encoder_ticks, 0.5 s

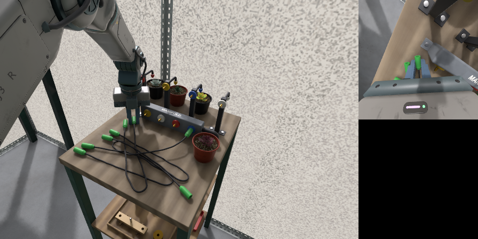R joints -1 58 6 74 -7 48 -14, 686 47 12, 1 0 -100, 39 -92 0, 14. Torso joints 541. Camera 136 -206 477, 78 14 -61, 22 -97 6
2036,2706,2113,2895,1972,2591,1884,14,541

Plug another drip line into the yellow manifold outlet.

2016,2614,2057,2980,2037,2591,2081,0,541
